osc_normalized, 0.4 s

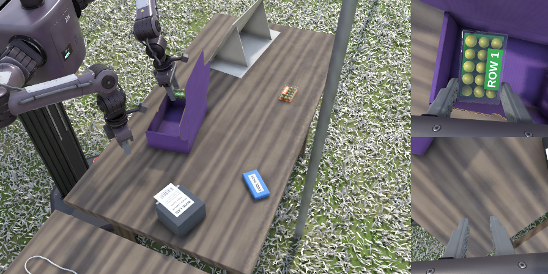R 414 -307 181, 0 0 -100, 64 -77 0, 28. L 495 27 147, 20 1 -98, 4 -100 0, 56. Base. Camera 891 -1108 1156, -17 66 -73, 98 19 -6

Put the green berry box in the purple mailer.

[0.000, 0.000, 0.000, 0.000, 0.000, 0.000, 0.50, 0.081, -0.269, -0.365, 0.008, 0.004, -0.185, 0.02, 0.000, 0.000, 0.000]
